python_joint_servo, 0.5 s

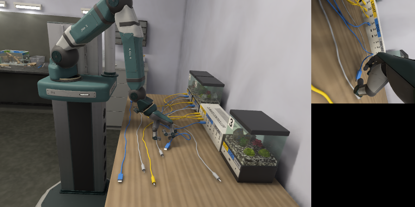R joints -72 43 129 -37 -42, 220 460 30, 46 12 -88, -25 97 0, 18, tips 17 24 106, 17 70 108, 6 44 74. Torso joints 659. Base. Camera 986 368 491, -93 5 -35, 2 100 8
arm.servo_j([-1.259, 0.747, 2.250, -0.646, -0.729])
arm.gripper.move(0.018)
arm.move_thumb(0.017, 0.024, 0.106)
arm.move_index(0.017, 0.070, 0.108)
arm.move_middle(0.006, 0.044, 0.074)
torso.move(0.659)
base.move(0.000, 0.000, 0.000)

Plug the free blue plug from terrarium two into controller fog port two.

arm.servo_j([-1.225, 0.743, 2.185, -0.506, -0.263])
arm.gripper.move(0.017)
arm.move_thumb(0.017, 0.025, 0.107)
arm.move_index(0.018, 0.069, 0.108)
arm.move_middle(0.006, 0.044, 0.075)
